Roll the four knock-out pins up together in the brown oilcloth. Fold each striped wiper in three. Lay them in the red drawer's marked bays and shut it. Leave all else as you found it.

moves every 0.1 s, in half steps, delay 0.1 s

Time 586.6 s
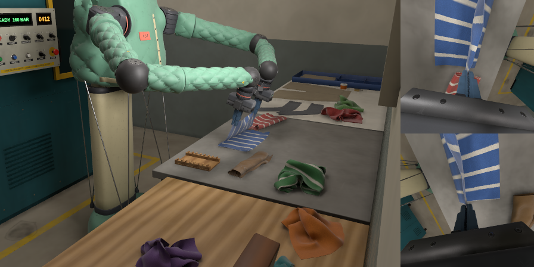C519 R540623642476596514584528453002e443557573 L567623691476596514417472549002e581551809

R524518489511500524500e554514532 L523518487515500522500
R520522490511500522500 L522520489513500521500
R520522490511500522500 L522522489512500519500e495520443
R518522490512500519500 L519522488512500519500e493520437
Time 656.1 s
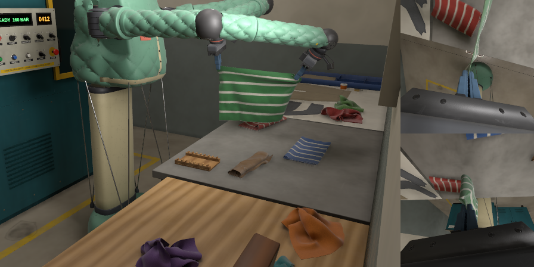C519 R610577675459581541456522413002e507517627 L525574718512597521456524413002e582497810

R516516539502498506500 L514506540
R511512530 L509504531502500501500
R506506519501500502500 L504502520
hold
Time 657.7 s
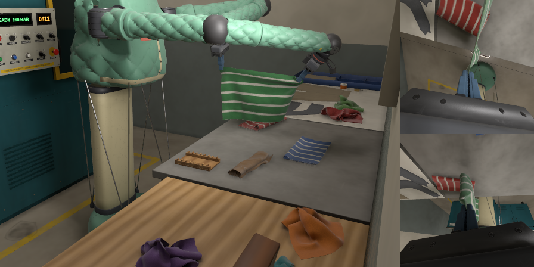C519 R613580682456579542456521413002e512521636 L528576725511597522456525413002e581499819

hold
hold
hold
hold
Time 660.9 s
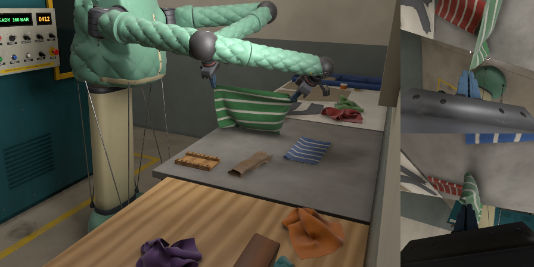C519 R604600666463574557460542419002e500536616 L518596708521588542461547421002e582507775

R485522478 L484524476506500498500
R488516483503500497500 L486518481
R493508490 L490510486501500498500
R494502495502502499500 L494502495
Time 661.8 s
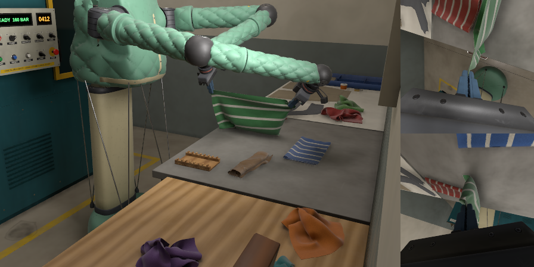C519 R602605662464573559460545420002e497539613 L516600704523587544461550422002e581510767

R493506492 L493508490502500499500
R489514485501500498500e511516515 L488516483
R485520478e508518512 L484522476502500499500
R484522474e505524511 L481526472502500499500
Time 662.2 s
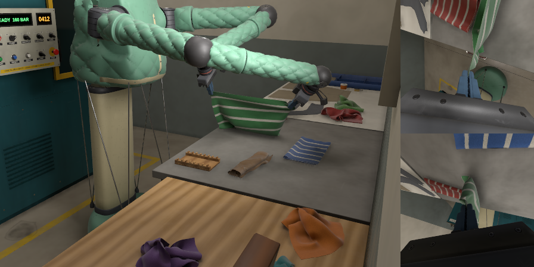C519 R601607659464572559460545420002e496540611 L515603701523586545461550423002e580513762

R484524476502500499500e504528513 L481526472
R484524476e504528513 L483526472501500498500
R484524476501500498500e505528511 L484526474
R484524476501500498500e506528513 L482526474502500499500
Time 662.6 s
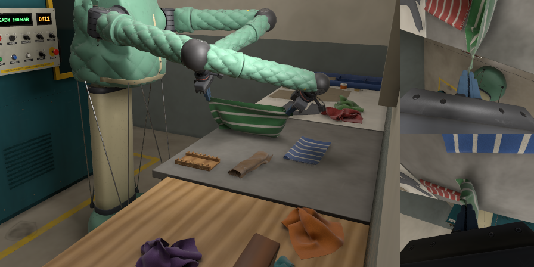C519 R598612655464572560460546421002e494542609 L512608696523586546462552423002e579516756

R482526476e506528513 L484526474502500499500
R484524476502500499500e507528517 L483524472502500499500
R484524476e507528517 L484526474502500499500
R485524478501500498500e507530515 L484526474502500499500
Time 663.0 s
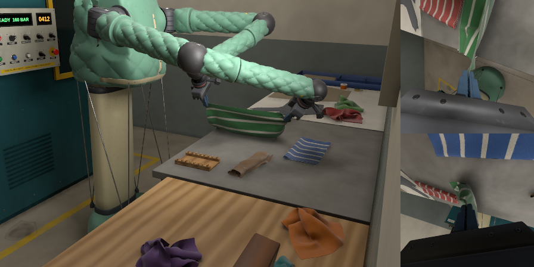C519 R595619649465571561461548421002e490546606 L508615689524585548462553424002e575522746

R485524478501500498500e507528515 L484526476501500498500
R485524478e507528517 L484526474501500498500
R487522477502500499500e506524519 L484526474
R487522477 L484524474502500499500
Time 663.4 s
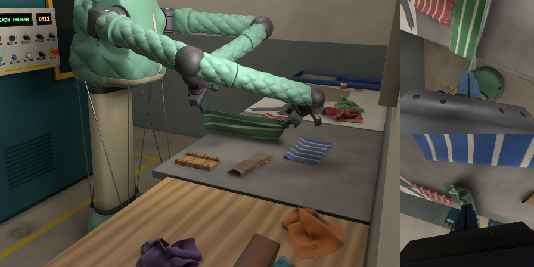C519 R592624644465571561461549422002e488549604 L505621683525584549463555425002e572526738

R486522475501502498500 L486524475
R485522478501502498500 L486524475502500499500
R484522476502500499500 L484526474502500499500
R485522479502500499500 L484524474501500498500
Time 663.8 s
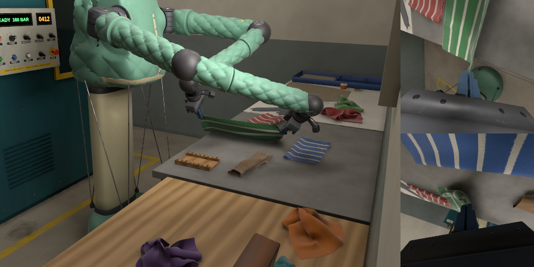C519 R589630638467570563461550423002e485552602 L503626677525583550463556426002e568531732

R485522479502500499500 L486524475501500498500
R488518481501500498500 L487520479
R491512486 L489516485502500499500
R494504494 L496506493
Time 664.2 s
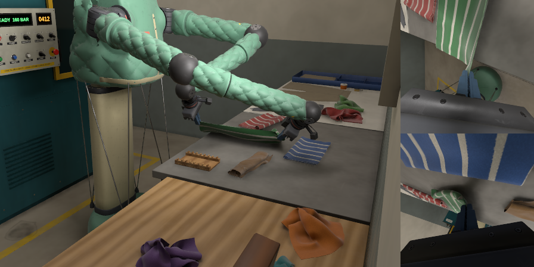C519 R587634634467570564462552423002e484555602 L500631672526582551463557427002e565535727

R496500499500500500500
L499498502
hold
hold
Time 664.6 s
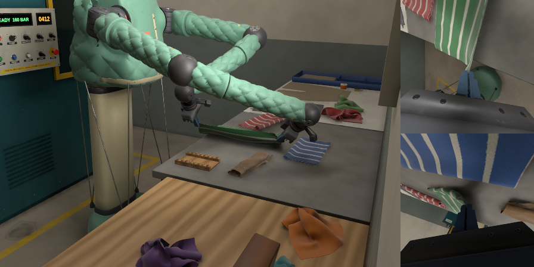C519 R586635633467570564462552423002e483555601 L499632671526582551464558427002e564536726

hold
hold
L499498504
L500498506
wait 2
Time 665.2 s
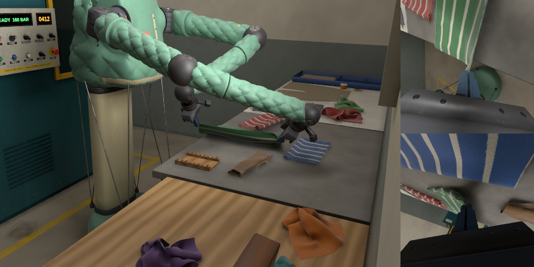C519 R586635633467570564462552423002e483555601 L500632672526582551464558427002e564536726

hold
R498500499502500499500 L499500498
R496504495 L498506494502500499500
R495508491504500499500 L498512492504500499500
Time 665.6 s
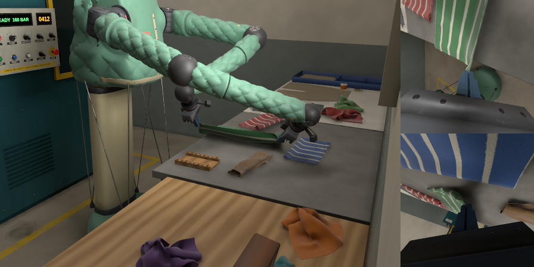C519 R586636632467569564462552424002e483556602 L500633671526582552464558427002e564536726

R496510489503500497500 L497516490505500496500e485512479
R496512487503500497500 L496518489e485510479
R494512487503500497500 L496516489503500497500
R493512490505500496500 L497516490506500498500
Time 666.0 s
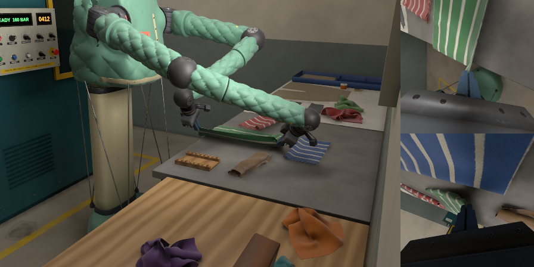C519 R586639629468568566463555425002e483558602 L499637668527579554465561429002e561538721

R494512487505500496500 L497518490508500498500
R494512487508500498500e524520537 L497518490507500496500
R493510490508500498500e523520535 L498518492507502496500
R495506491505500496500 L498514494505502496500
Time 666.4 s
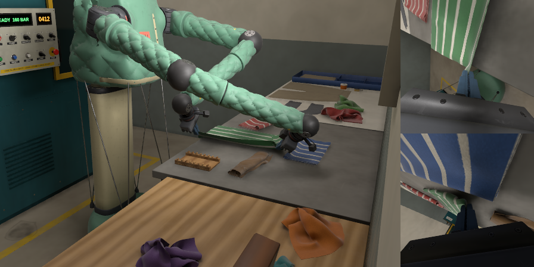C519 R585642626469565569464559428002e482560603 L499641666529576558466565432002e558541718

R494504495 L499508496503500497500
L498502501
hold
R499496502
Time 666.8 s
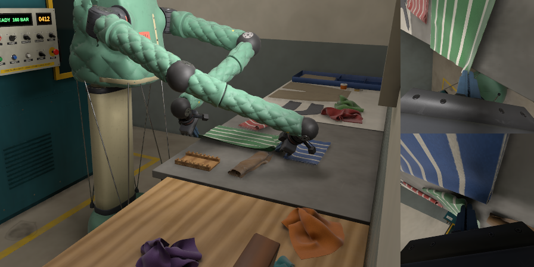C519 R584643625470565570465561429002e482561602 L499643665530574560467567433002e556542715

hold
R499496502502500499500
hold
hold
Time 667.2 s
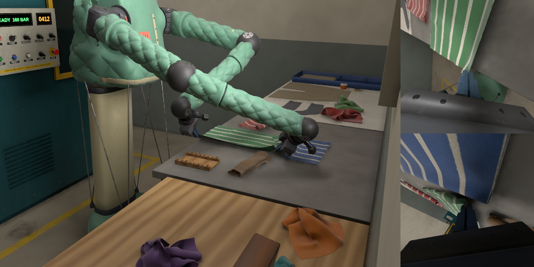C519 R584643625470564571465561429002e482561603 L499643665530574560467567433002e556542715

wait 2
R497496503500500500510 L499498502500500500510
R497496503498500501504 L499498502500500500504
R499496502498500501507 L499496502500500500507
hold
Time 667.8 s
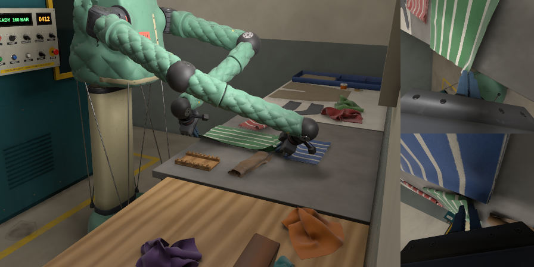C519 R584643625470564570465561429006e482561603 L499643665530574560467567433009e556542715

R498496501
R496496501500500500497
L498496501
hold
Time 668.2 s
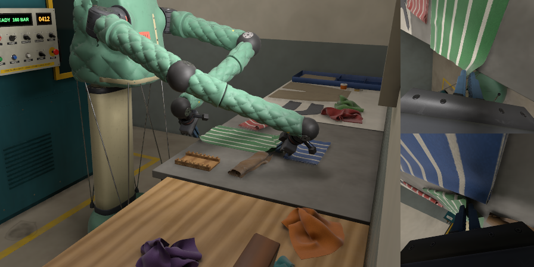C519 R584643624469564570464561429008e482561603 L499643665530574560467567434008e556542715

R499496502
hold
hold
R497496505499500498507
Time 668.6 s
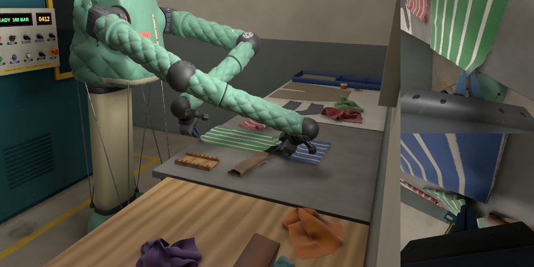C519 R584643624469564570464561429002e482561603 L499643665530574560467567434008e556542715

hold
hold
R499496502500500500497
hold
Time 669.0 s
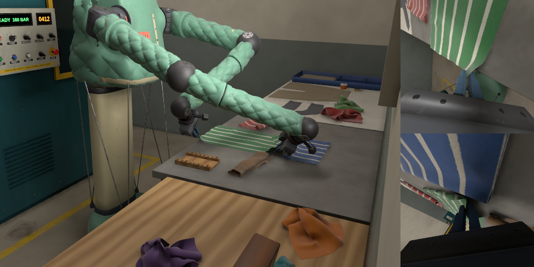C519 R584643625470564570465561429008e482561603 L499642665530574560467567434008e556542715

hold
R497496503500500500506
hold
hold
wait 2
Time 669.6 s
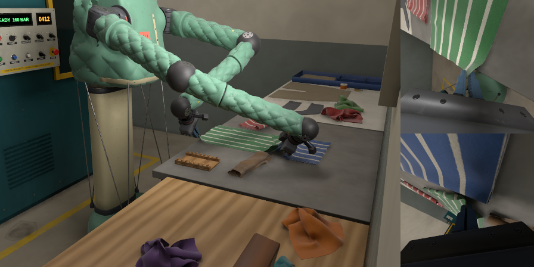C519 R584643625470564571465561429002e482561603 L499643665530574560467567434008e556542715

L501498502
hold
hold
hold
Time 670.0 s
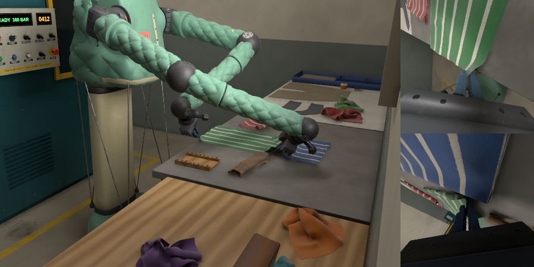C519 R584643625470564571465561429006e482561603 L499643665530574560467567434008e556542715

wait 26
R497496503498500501506
R498496501 L499496502500500500504
L499496502500500500505
R501490496 L495490497e493496490
R503482489 L493482490e491482484
R505476484 L489476485e487478479
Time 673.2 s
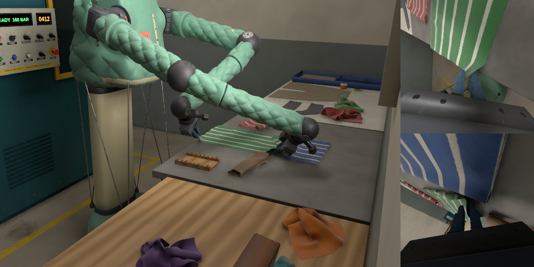C519 R585642624470564570465561429012e482561603 L499642664530574560467567434013e555542715

R507476481500500500500 L489476485e488482481
R506478486 L492478488e493494490
R503484491 L496484493e497502497
R499490498 L497490497e497504497
